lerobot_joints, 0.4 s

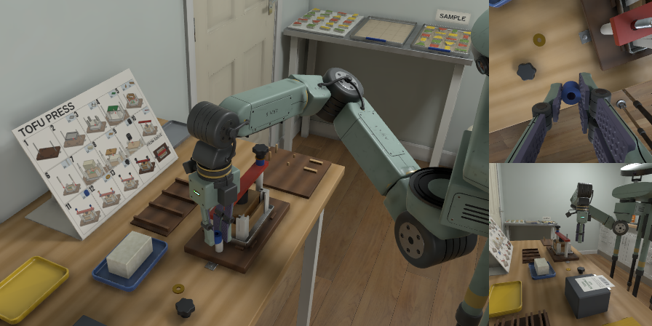R joints 41 112 -73 112 -63 97 97, 615 147 155, 0 -1 -100, -35 -94 0, 19. Torso joints 600. Base. Camera 234 796 802, 37 -76 -54, -89 -45 1
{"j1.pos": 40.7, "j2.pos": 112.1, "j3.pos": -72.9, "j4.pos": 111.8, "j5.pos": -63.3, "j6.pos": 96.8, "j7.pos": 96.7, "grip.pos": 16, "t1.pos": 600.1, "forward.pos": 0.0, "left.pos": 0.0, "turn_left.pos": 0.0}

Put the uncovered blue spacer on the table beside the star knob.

{"j1.pos": 36.3, "j2.pos": 108.9, "j3.pos": -82.4, "j4.pos": 118.0, "j5.pos": -69.7, "j6.pos": 88.0, "j7.pos": 120.0, "grip.pos": 8, "t1.pos": 599.7, "forward.pos": -0.3, "left.pos": -0.1, "turn_left.pos": 0.0}
